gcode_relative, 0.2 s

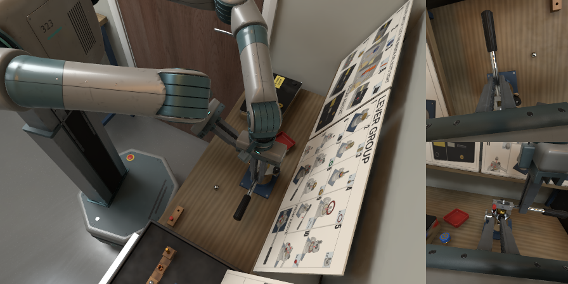R 607 14 138, 87 -18 -47, -20 -98 0, 14. L 681 -82 128, 9 -9 -99, -97 20 -11, 13. Base. Camera 661 -497 903, -16 54 -83, 96 29 0

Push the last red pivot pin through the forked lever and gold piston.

T1 G91 G1 X-13.9 Y-27.6 Z-6.1 A1.7 B7.7 C0.3 S24.3
T2 G91 G1 X0.0 Y0.0 Z0.0 A0.0 B0.0 C0.0 S0.0
